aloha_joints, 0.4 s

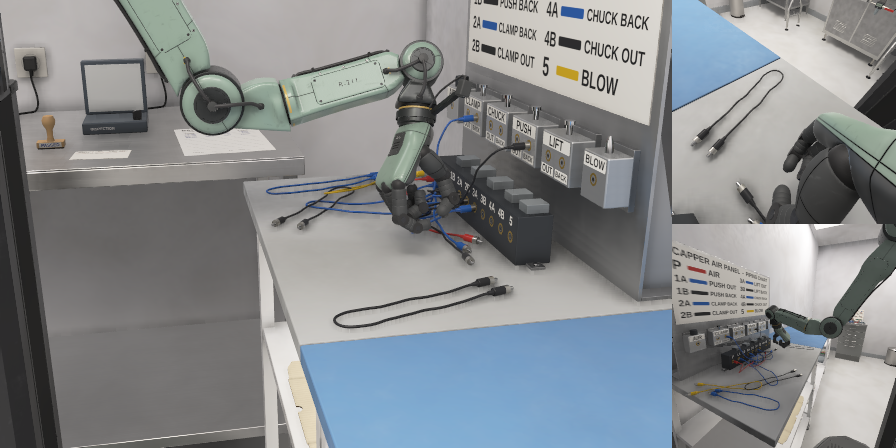R joints 2 20 84 -24 -111 156, 599 -125 58, 45 -18 -88, -85 -39 -35, 9, tips 22 36 129, 23 77 131, 8 53 89, -13 49 79. Torso joints 764. Base. Camera 219 -1326 477, 17 93 -32, 98 -18 -1
[0.034, 0.353, 1.463, -0.426, -1.937, 2.722, 0.08, 0.022, 0.036, 0.129, 0.023, 0.077, 0.131, 0.008, 0.053, 0.089, -0.013, 0.049, 0.079, 0.764, 0.000, 0.000, 0.000]

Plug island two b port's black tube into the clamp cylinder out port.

[0.022, 0.510, 1.202, -0.424, -1.962, 2.735, 0.08, 0.023, 0.037, 0.129, 0.023, 0.076, 0.131, 0.008, 0.053, 0.090, -0.013, 0.049, 0.079, 0.764, 0.000, 0.000, 0.000]
